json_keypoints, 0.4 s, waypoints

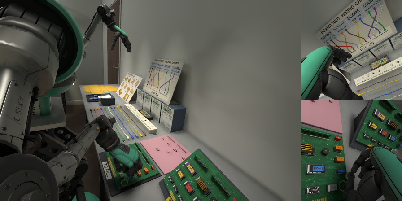R 240 -248 48, -1 -2 -100, 80 -60 0, 6, tips 18 31 107, 18 61 108, 7 44 68, -10 41 61, -21 40 55. L 420 264 498, 0 0 -100, -100 0 0, 96, tips 15 12 123, 21 -106 124, 4 -106 125, -13 -107 122, -28 -104 102. Base. Camera 49 -610 478, 56 77 -31, 82 -57 9
{"right": {"points": [241.9, -245.5, 168.3, 229.8, -239.7, 48.3, 250.9, -255.4, 48.3], "thumb": [17.7, 31.0, 106.5], "index": [17.9, 60.9, 108.1], "middle": [6.5, 43.8, 68.3], "ring": [-10.0, 40.9, 60.8], "little": [-21.1, 40.3, 55.2]}, "left": {"points": [420.2, 264.3, 618.4, 361.6, 264.1, 498.7, 477.6, 264.1, 498.1], "thumb": [15.0, 12.0, 123.1], "index": [21.1, -105.7, 124.2], "middle": [4.0, -106.2, 125.3], "ring": [-12.5, -106.9, 121.5], "little": [-28.1, -104.4, 102.2]}, "base": [0.0, 0.0, 0.000]}

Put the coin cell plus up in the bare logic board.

{"right": {"points": [225.9, -247.5, 137.7, 215.0, -242.7, 17.7, 233.7, -256.6, 17.7], "thumb": [17.7, 31.7, 105.4], "index": [18.6, 58.1, 106.7], "middle": [6.5, 43.8, 68.5], "ring": [-10.2, 40.8, 60.7], "little": [-21.3, 39.7, 55.8]}, "left": {"points": [420.6, 264.5, 618.2, 362.5, 264.5, 498.3, 478.5, 264.5, 498.2]}, "base": [0.1, 0.0, 0.000]}
